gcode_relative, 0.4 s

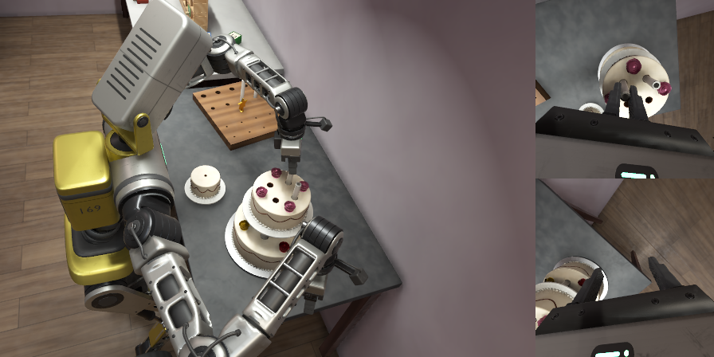R 358 -403 269, 12 -8 -99, -58 -82 -1, 80. L 440 -78 308, 18 -10 -98, -46 -89 1, 14. Base. Camera 24 -689 1062, 33 58 -74, 93 -35 14

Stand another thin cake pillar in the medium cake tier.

T2 G91 G1 X0.1 Y-0.1 Z-27.1 A0.0 B0.0 C0.0 S8.0
